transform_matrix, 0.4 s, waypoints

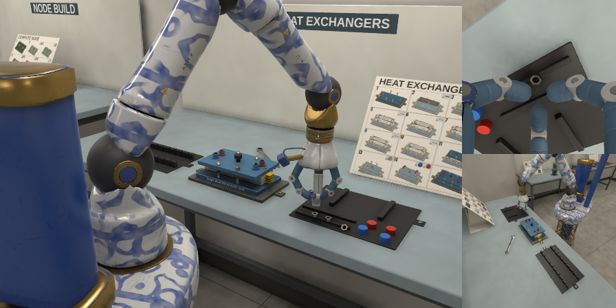R 350 -318 50, 0 1 -100, 99 13 0, 19, tips 0 -17 132, 15 9 132, -15 9 133. Base. Camera -546 -354 496, 91 24 -35, 25 -97 -1
matrix: -0.133 0.991 0.003 0.350 0.991 0.133 0.007 -0.318 0.006 0.004 -1.000 0.050; gripper: 0.019; thumb: 0.000 -0.017 0.132; index: 0.015 0.009 0.132; middle: -0.015 0.009 0.133
base: 0.000 0.000 0.000

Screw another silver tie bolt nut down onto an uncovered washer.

matrix: -0.133 0.991 0.008 0.346 0.991 0.133 0.000 -0.325 -0.001 0.008 -1.000 0.034; thumb: 0.000 -0.017 0.133; middle: -0.015 0.009 0.132
